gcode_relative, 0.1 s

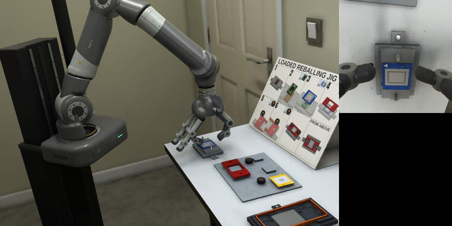R 494 195 54, -1 -1 -100, -70 -71 2, 53, tips 0 -39 161, 30 124 157, 0 37 163, -30 124 157. Base. Camera 1036 -916 644, -50 79 -35, 86 49 -13

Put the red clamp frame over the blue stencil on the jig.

G91 G1 X20.9 Y-16.6 Z0.2 A0.2 B0.0 C-0.5 S53.0
